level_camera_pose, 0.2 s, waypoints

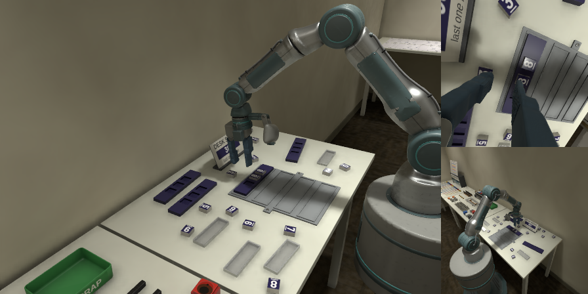R 90 604 1110, 15 99 -6, 85 -16 -51, 40. Base. Camera 678, 0 44 90, 100 1 0
R523651528515599494585484449040 B500500500

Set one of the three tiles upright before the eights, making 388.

R514655532515599497586485451040
